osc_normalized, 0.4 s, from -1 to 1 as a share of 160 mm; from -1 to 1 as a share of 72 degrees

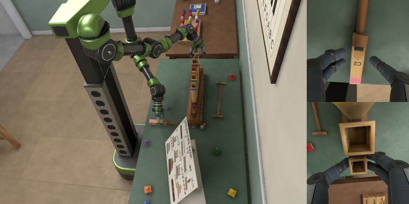R 484 330 239, -3 0 -100, -100 -2 3, 25, tips 0 -21 144, 12 21 146, -12 21 145. L 256 -99 45, 0 0 -100, -1 -100 0, 46, tips 0 32 145, 12 -31 146, -12 -31 147. Base. Camera 583 -1117 1481, -21 62 -76, 98 16 -14

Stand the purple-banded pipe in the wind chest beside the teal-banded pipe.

[0.000, 0.000, 0.000, 0.000, 0.000, 0.000, 0.43, 0.000, -0.070, 0.009, 0.000, 0.064, 0.008, 0.000, 0.064, 0.008, -0.001, 0.000, -0.097, 0.000, 0.000, 0.000, 0.64, 0.000, -0.078, 0.000, 0.000, 0.072, 0.000, 0.000, 0.080, 0.000, 0.000, 0.000, 0.000]
